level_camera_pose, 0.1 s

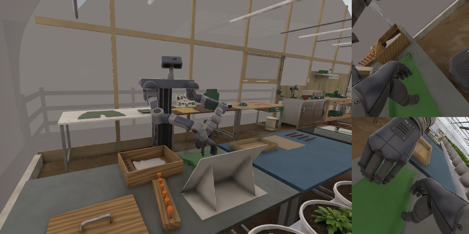R 240 525 1144, 0 100 0, 89 0 46, 58, tips 15 10 124, 21 83 125, 4 83 125, -13 84 122, -27 86 109. L 215 525 1280, 0 100 0, 89 0 46, 59, tips 15 -10 124, 21 -83 125, 4 -84 125, -13 -84 122, -27 -85 110. Base. Camera 589, 1 23 97, 100 -3 0
R560631536500600500589500546058t500500500i500500500m500500500r500500500l500500500 L554631570500600500589500546059t500500500i500500500m500500500r500500500l500500500 B500500500

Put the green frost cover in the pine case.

R564639537500600500589500546059t500499500l500499500 L550638566500600500589500546059l500501500
